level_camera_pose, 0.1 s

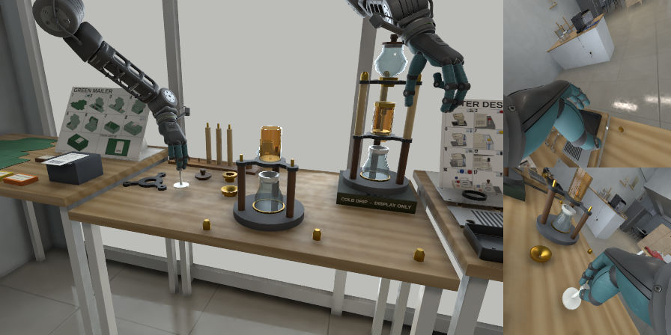R -225 307 942, 3 100 -6, 46 -7 -88, 7, tips 15 33 124, 24 54 125, 6 57 125, -10 40 62. L 361 72 646, -1 100 0, -45 0 89, 69, tips 15 -5 125, 24 -89 126, 6 -89 125, -10 -40 66. Base. Camera 1146, 0 32 95, 100 -1 0
R444577485503600494546493412007t500500500i500500500m500500500r500500500 L590518412499600500455500589069t500500500i500500500m500500500r500500500 B500500500

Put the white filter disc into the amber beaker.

R451566484504600493546492412000t501513496i498493497m500492496r500500497 L590518411499600500455500589069m500499500
